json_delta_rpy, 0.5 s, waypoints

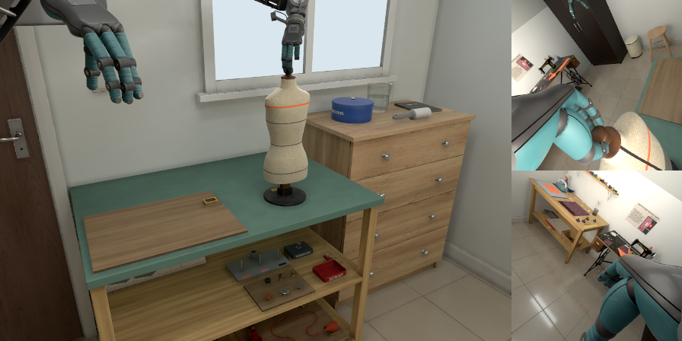R 456 -232 553, 2 7 -100, 97 -25 0, 96, tips 15 -12 123, 21 106 124, 4 106 125, -13 107 122. L 395 589 484, 1 0 -100, -29 96 0, 23, tips 16 -28 124, 23 -66 125, 6 -67 125, -10 -42 56. Base. Camera 896 -635 649, -42 82 -38, 89 45 -1

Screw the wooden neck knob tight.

{"right": {"position": {"x": -0.1, "y": -0.3, "z": 0.0}}, "left": {"position": {"x": -1.1, "y": 1.8, "z": -1.2}, "rotation": {"roll": 0.0, "pitch": 0.7, "yaw": -25.7}, "grip": 0.08, "thumb": {"thumb_x": -1.0, "thumb_y": -17.0, "thumb_z": -4.9}, "index": {"index_x": -1.0, "index_y": 7.2, "index_z": -1.9}, "middle": {"middle_x": -0.1, "middle_y": 8.3, "middle_z": -3.0}, "ring": {"ring_x": 0.0, "ring_y": -1.0, "ring_z": 0.0}}}
